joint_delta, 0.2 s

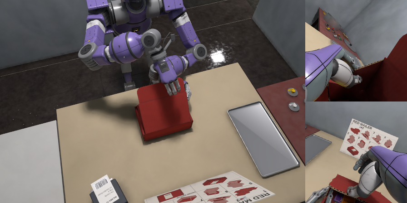R joints 128 18 -66 91 60 -88 71, 599 46 1068, 6 26 -96, 100 1 7, 45, tips 15 17 124, 21 77 126, 4 77 125, -13 78 122. L joints 78 23 -71 110 -41 -108 163, 598 108 919, 99 -8 -9, -8 -100 -5, 0, tips 16 -39 124, 22 -52 125, 4 -52 125, -12 -48 120. Torso joints 318. Base. Camera 1133 -187 1889, -50 13 -86, 27 96 -2

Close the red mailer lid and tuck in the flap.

R499499500500499501501501t500500500i500500500m500500500 L500500500499501501501500t494479490i497514493m500505497r501504498 B500500500
